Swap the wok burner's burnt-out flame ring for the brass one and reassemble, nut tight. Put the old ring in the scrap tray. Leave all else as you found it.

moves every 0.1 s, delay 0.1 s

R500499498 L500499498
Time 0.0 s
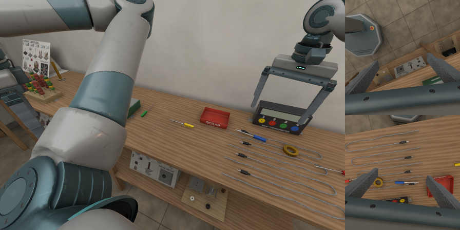C539 R586574342500600500426500568128e615518263 L399573328500600500426500568128e474507365 E542538

B500502502
B501509508
B502518515
B503527522
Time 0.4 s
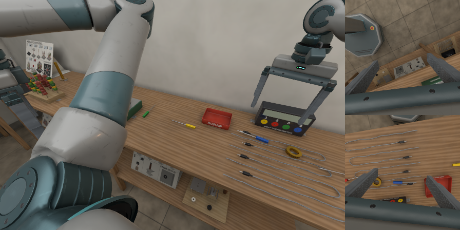C539 R586573343500600500426500568128e614518264 L398573328500600500426500568128e472507367 E542538

B504535530
B504542536
B504549541
B505554546
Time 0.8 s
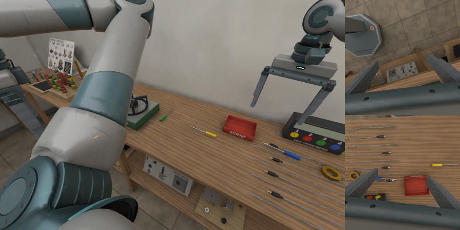C539 R586574343500600500426500568128e614518263 L398573328500600500426500568128e473507365 E542538

B505558549
B504560552
B504562553
B505562553
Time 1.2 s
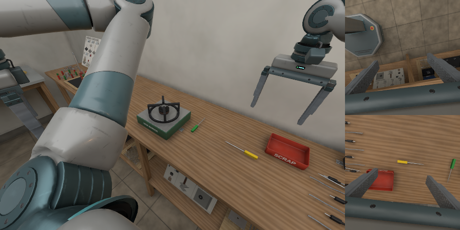C539 R586574342500600500426500568128e615517263 L398574328500600500426500568128e473507365 E542538

B505562552
B505559551
B505555548
B504550543
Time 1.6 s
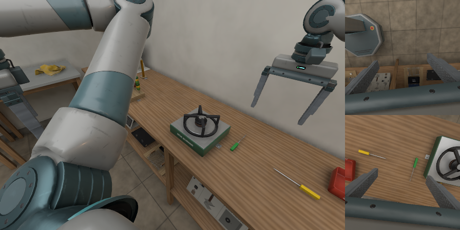C539 R586574342500600500426500568128e616517262 L399574328500600499426501568128e474507364 E542538

B504545538
B504538532
B503529526
B502521519
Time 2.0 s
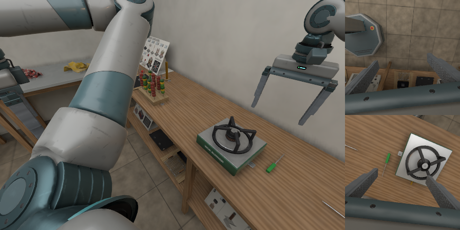C539 R587573342500600500426501568128e617517262 L399574328500600500426501568128e475506364 E542538

B501512511
B501504504
hold
hold
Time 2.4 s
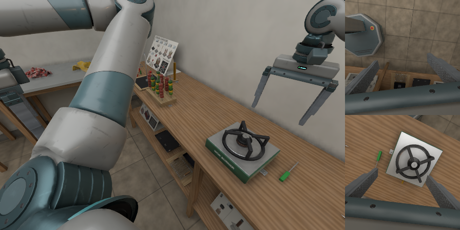C539 R587573342500600500426500568128e616517262 L399573328500600500426500568128e474506365 E542538

hold
hold
hold
hold
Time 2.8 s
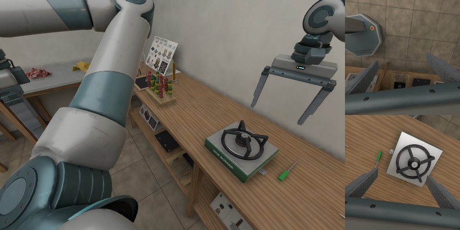C539 R586574343500600500426500568128e615518263 L399574328500600500426500568128e474507365 E542538

hold
hold
hold
hold
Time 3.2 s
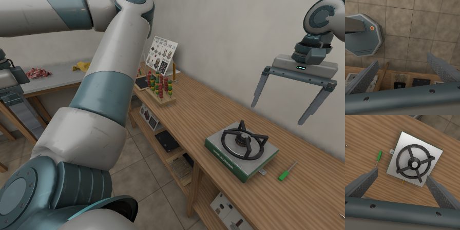C539 R586573342500600500426500568128e615518263 L399573328500600500426500568128e474507365 E542538

hold
E489500
E465501
E432502
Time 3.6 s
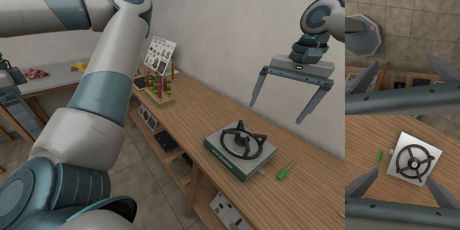C539 R581573347500600500423500564128e613518268 L394573323500600500423500564128e467507364 E539538

E399503
E375504
E364504
E367504
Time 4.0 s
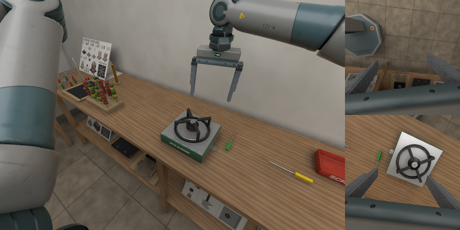C540 R515573371500600500402500520128e581517318 L362573262500600500402500520128e407506333 E511539

E384503
E414503
E450502
hold
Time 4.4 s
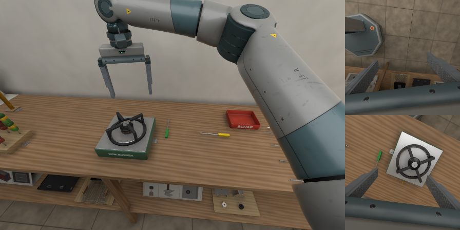C540 R454573365500600500402500478128e536517343 L360573202500600500402500478128e372506285 E487540

hold
hold
hold
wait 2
R507502499500506500460 L508499513500502500500
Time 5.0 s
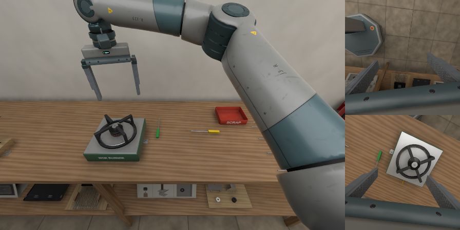C541 R451573363500600500403500475128e533517344 L360573198500600500403500475128e370506282 E485540

R512505498500511500460 L515499528500505500460
R518508497500518500460 L523499545500508500460
R521510497500522500460 L529498555500509500460
R523511497500524500466 L531499560500510500460
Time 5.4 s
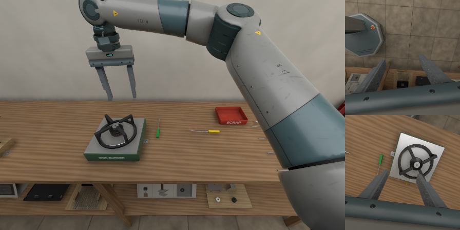C541 R455575363500600500400500492048e538517345 L366573211500600500402500482070e381509293 E485540

R523511496500525500500 L531499562501510500472
R523511495500525500500 L531500562501511500500
R523511495500525500500 L532500562501511499500
R524511496500525500500 L532499563501511499500e581530542
